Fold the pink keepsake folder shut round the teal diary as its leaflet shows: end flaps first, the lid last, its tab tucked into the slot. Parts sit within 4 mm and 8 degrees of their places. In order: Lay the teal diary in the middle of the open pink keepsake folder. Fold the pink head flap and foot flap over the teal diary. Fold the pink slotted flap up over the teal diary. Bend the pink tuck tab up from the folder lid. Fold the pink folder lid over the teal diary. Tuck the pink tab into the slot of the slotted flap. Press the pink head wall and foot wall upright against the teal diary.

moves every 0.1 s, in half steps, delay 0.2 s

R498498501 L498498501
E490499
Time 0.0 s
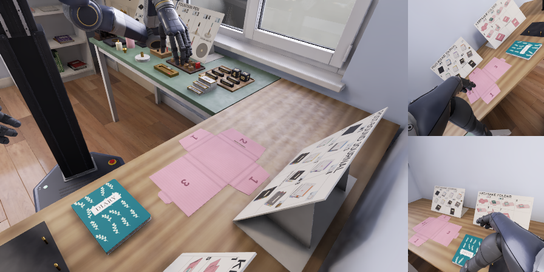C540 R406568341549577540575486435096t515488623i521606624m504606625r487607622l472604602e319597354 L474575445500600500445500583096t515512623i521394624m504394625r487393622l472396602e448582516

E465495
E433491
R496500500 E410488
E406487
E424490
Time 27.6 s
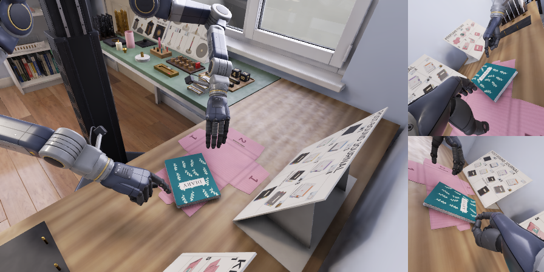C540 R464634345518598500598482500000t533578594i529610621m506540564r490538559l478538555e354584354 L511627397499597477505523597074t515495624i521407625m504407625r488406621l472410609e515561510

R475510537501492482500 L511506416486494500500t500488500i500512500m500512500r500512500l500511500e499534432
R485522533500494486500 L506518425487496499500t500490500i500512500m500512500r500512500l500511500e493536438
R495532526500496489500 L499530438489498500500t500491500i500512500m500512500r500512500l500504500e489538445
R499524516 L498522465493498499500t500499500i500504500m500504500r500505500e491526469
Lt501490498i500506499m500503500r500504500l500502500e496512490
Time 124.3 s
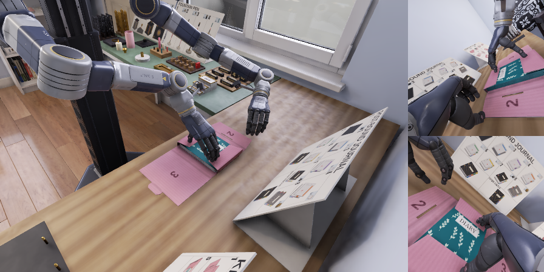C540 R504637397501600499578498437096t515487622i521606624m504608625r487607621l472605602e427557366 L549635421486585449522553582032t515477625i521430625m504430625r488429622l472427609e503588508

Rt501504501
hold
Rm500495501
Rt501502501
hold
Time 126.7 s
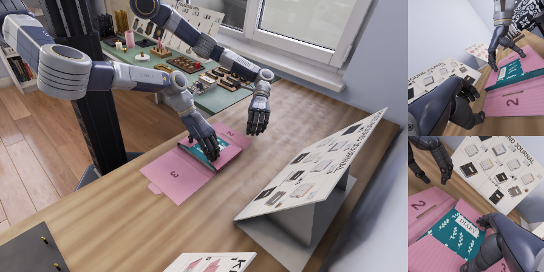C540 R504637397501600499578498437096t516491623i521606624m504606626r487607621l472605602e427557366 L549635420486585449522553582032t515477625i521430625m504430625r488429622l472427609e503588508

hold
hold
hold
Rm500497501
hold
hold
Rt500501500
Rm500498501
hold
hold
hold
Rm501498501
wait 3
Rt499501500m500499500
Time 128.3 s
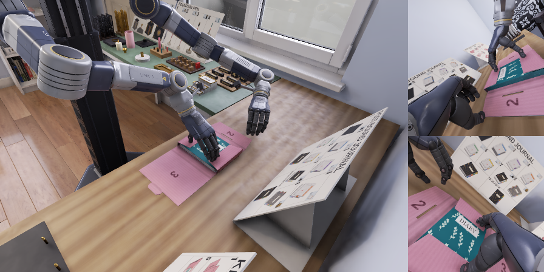C540 R504637397501600499578498437096t516491623i521606624m504606626r487607621l472605602e427557366 L549635420486585449522553582032t515477625i521430625m504430625r488429622l472427609e503588508

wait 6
Rm501499501
hold
Rm501500501
hold
Rm500500501
hold
hold
hold
hold
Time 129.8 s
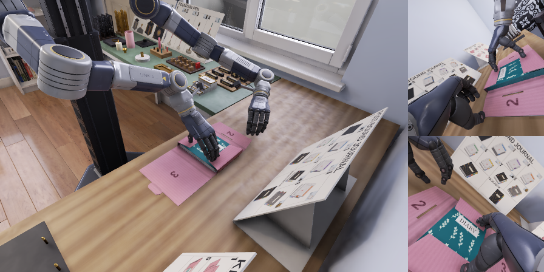C540 R504637397501600499578498437096t515492623i521606624m504606626r487607621l472605602e427557366 L549635420486585449522553582032t515477625i521430625m504430625r488429622l472427609e503588508

Rm501500500
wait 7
Rt500501501m500500499
hold
hold
hold
Rm500500501
hold
hold
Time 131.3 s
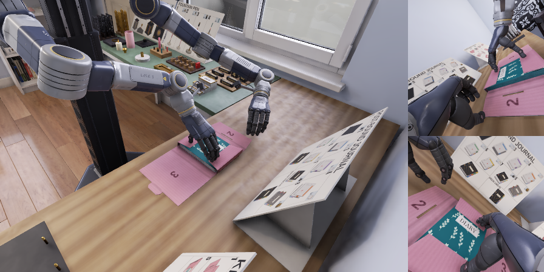C540 R504637397501600499578499437096t516492623i521606624m504606624r487607621l472605602e427557366 L549635420486585449522553582032t515477625i521430625m504430625r488429622l472427609e503588508

Rm501500501
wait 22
Rm500501500
Rm500501500
Rm500501500
Rm500500501
Rm500500501
Rm500499500
Rm500500499
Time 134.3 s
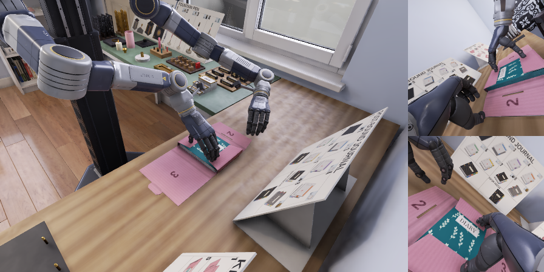C540 R504637397501600499578499437096t516492624i521606624m504607625r487607621l472605602e427557366 L549635420486585449522553582032t515477625i521430625m504430625r488429622l472427609e503588508

hold
hold
Rm500500501
hold
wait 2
Rm501499501
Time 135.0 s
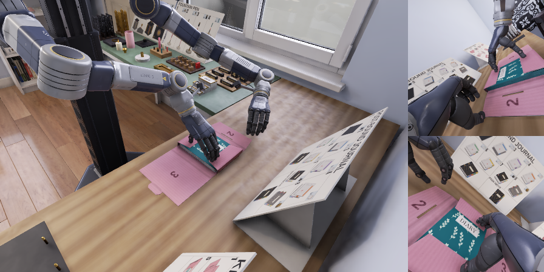C540 R504637397501600499578499437096t516492624i521606624m504607625r487607621l472605602e427557366 L549635420486585449522553582032t515477625i521430625m504430625r488429622l472427609e503588508

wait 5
L497506500
L497514500
L496518499
Rm500499500 L497516497
L499510499
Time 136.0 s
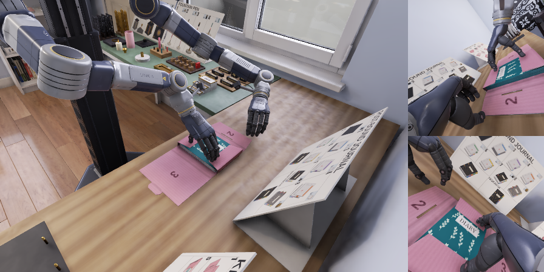C540 R504637397501600499578498437096t516492624i521606624m504607626r487607621l472605602e427557366 L549636420486585449522553582032t515477625i521430625m504430625r488429622l472427609e503588508

L497502500
hold
Lt500502500
hold
hold
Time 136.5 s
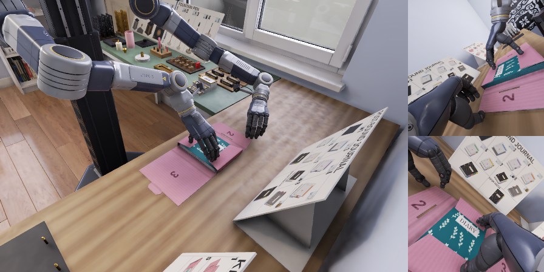C540 R504637397501600499578499437096t516492624i521606624m504607625r487607621l472605602e427557366 L549639420486585449522553582030t515475624i521430625m504430625r488429622l472427609e503589506

Lt500503500
hold
Lt500503501
Lt500503501
L496500496
L490500490t500504501
L487502487
L484502488
L487502490
Rm501499501 Lt502501500
L494504494t503500500
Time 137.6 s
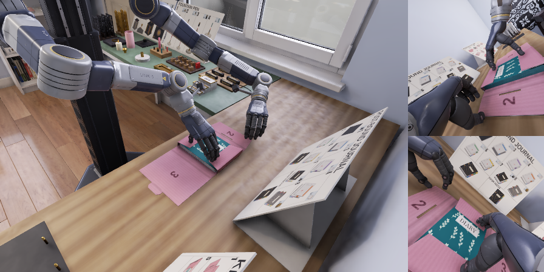C540 R504637397501600499578499437096t516492624i521606624m504607625r487607621l472605602e427557366 L547638419487585449522553582033t513478625i521430625m504430625r488429622l472427609e502590507

L493500496t504499500
L493494496t504498500
Rt501500500 L493490496t505497500e504494504
L493480496t505495500
L493474496t506494500
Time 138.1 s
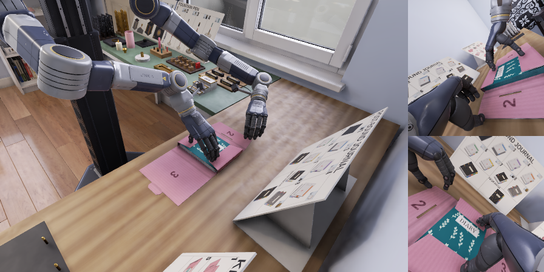C540 R504637397501600499578498437096t516492623i521606624m504607625r487607621l472605602e427557366 L547638418487585449522552582035t512480625i521430625m504430625r488429622l472427609e502590507

L491480497t506493499
L491490497t506492499
Lt507492499
Lt507492499
L493498496t507491499
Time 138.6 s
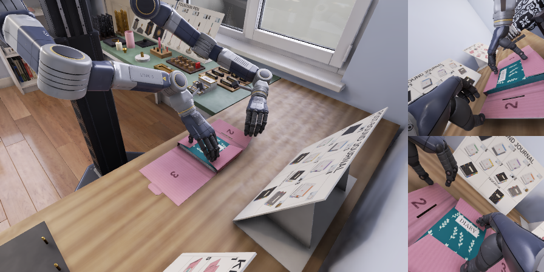C540 R504637397501600499578498437096t516492623i521606624m504606626r487607621l472605602e427557366 L546634418487585449522552582035t513480625i521430625m504430625r488429622l472427609e503588509

Rm500499500
Lt507490499
Lt507491498
Lt507491498
hold
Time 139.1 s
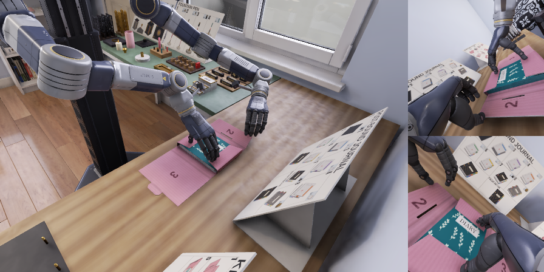C540 R504637397501600499578498437096t515492623i521606624m503606625r487607621l472605602e427557366 L547634418487585449522552582033t514478625i521430625m504430625r488429622l472427609e503588509

hold
Rm502500501
hold
hold
Rm502500500 Lt506493499
hold
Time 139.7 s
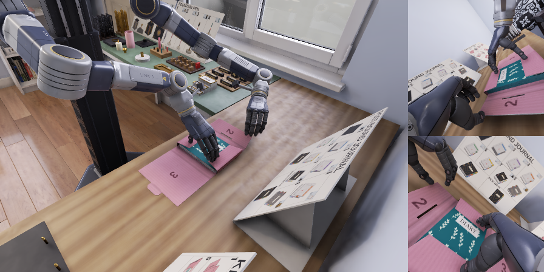C540 R504637397501600499577498437096t515492623i521606624m504606625r487607621l472605602e427557366 L547634418487585449522552582031t515476624i521430625m504430625r488429622l472427609e503588509

Rm503500500
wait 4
Rm501500501 Lt506494500
hold
hold
hold
Rm500499500
hold
